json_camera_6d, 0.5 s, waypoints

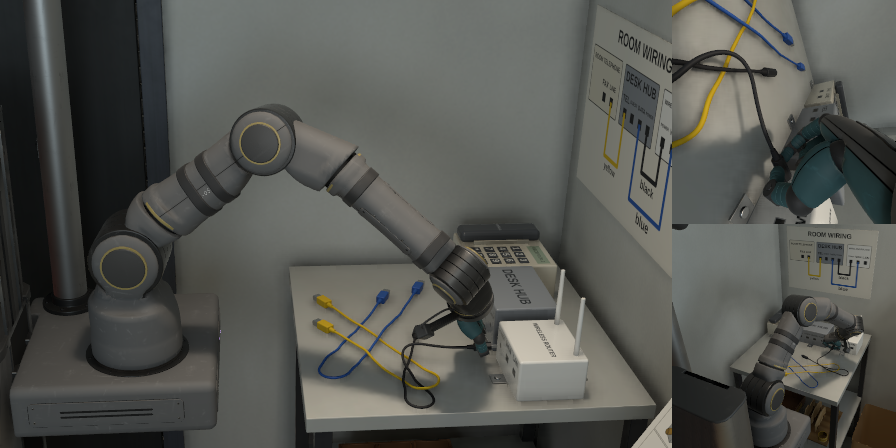R 220 187 1454, 40 83 39, -7 -39 92, 3, tips 15 27 90, 15 48 92, 5 37 55. Base. Camera 767, 2 -92 -39
{"arm": {"position": [0.220, 0.187, 1.454], "rotation": [-0.913, 0.397, 0.098, -0.071, -0.391, 0.918], "gripper": 0.003, "thumb": [0.015, 0.027, 0.090], "index": [0.015, 0.048, 0.092], "middle": [0.005, 0.037, 0.055]}, "base": [0.000, 0.000, 0.000]}

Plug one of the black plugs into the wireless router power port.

{"arm": {"position": [0.232, 0.187, 1.456], "rotation": [-0.912, 0.399, 0.099, -0.071, -0.392, 0.917], "gripper": 0.000, "thumb": [0.015, 0.030, 0.089], "index": [0.016, 0.045, 0.090], "middle": [0.005, 0.037, 0.055]}, "base": [0.000, 0.000, 0.000]}
